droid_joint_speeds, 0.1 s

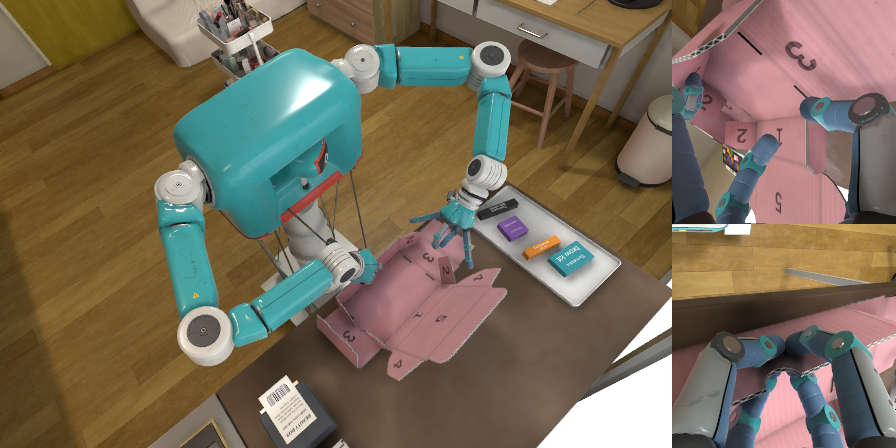R joints 75 43 -80 115 83 -52 41, 358 -17 807, -7 48 -87, 72 63 29, 0, tips 0 -9 121, 11 0 121, 0 5 123, -6 0 122. L joints 68 64 -77 106 117 -42 -53, 443 137 830, -2 -69 -72, -1 72 -69, 26, tips 0 24 121, 95 0 110, 0 -15 118, -92 0 112. Torso joints 364. Base. Camera 741 -309 1739, -49 28 -82, 66 74 -14

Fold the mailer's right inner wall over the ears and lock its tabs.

[0.00, 0.00, 0.00, 0.00, 0.00, 0.00, 0.00, 1.00, 0.000, 0.000, 0.000, 0.000, 0.000, 0.000, 0.000, 0.000, 0.000, 0.000, 0.000, 0.000, -0.02, -0.03, -0.01, -0.02, -0.02, 0.01, -0.01, 0.78, 0.000, 0.109, 0.055, 0.020, 0.000, -0.021, 0.000, -0.191, 0.081, -0.008, 0.000, -0.010, 0.000, 0.000, 0.000, 0.00]
